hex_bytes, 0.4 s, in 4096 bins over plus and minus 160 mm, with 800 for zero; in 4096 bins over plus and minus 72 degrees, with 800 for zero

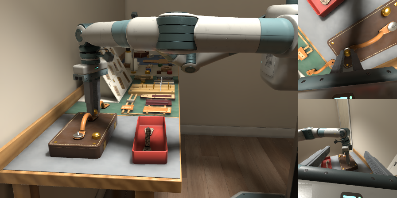R -122 116 1199, -35 7 -93, -90 26 36, 128. L -193 333 966, 0 100 0, -46 0 -89, 24. Base. Camera 398, 0 29 96, 100 0 0

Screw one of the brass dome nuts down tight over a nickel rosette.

8008008008008008000008087FD8017FF7FFD53E8C800800800
